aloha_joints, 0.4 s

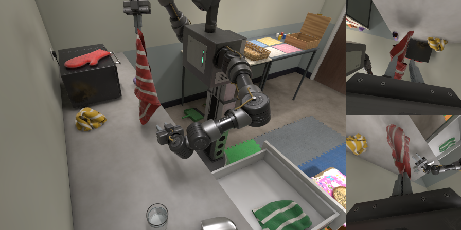R joints 147 -6 -107 59 -65 59 -61, 501 91 1460, 16 40 -90, -84 54 8, 2. L joints 91 69 -112 87 -20 67 53, 506 348 1096, 0 -96 -28, 100 0 -1, 32. Torso joints 807. Camera 766 1016 1739, -33 -70 -63, -90 43 0
[1.591, 1.202, -1.946, 1.521, -0.346, 1.168, 0.924, 0.29, 2.564, -0.106, -1.864, 1.036, -1.129, 1.023, -1.066, 0.02, 0.807]

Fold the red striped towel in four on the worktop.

[1.585, 1.202, -1.919, 1.525, -0.338, 1.170, 0.950, 0.29, 2.543, -0.124, -1.845, 0.975, -1.211, 1.037, -0.904, 0.00, 0.807]
